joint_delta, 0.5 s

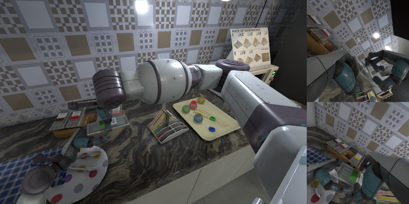R joints 107 49 -84 131 53 -91 92, 615 -104 211, 2 8 -100, 98 -18 0, 30, tips 24 23 134, 25 93 135, 9 55 93. L joints 33 18 -22 113 81 -42 42, 618 -84 168, -20 -98 0, -98 20 0, 51, tips 21 -23 153, 30 -94 155, 5 -95 154. Torso joints 500. Base. Head -34 35. Camera 175 -50 596, 68 -46 -57, -56 -83 0

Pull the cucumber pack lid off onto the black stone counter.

R507485491492508471487501t500500500i500500500m500500500 L500500500500500500500485t503462489i500527494m500515496 B500500500
